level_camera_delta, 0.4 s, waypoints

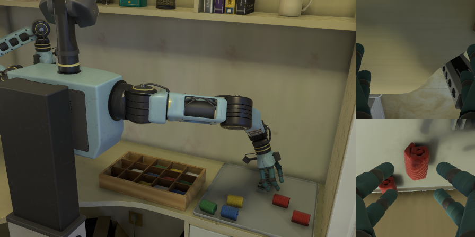R 385 715 1158, 37 91 -20, 47 1 88, 47, tips 19 -32 131, 19 31 131, -19 31 131, -19 -32 131. L -529 414 1407, 0 100 0, 92 0 -40, 112, tips 19 66 131, 19 -66 131, -19 -66 131, -19 66 131. Base. Camera 808, 1 37 93, 100 -3 0

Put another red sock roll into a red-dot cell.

R517500496501501499501t500500500i500500500m500501500r500500500 L500500500500500500500 B500500500
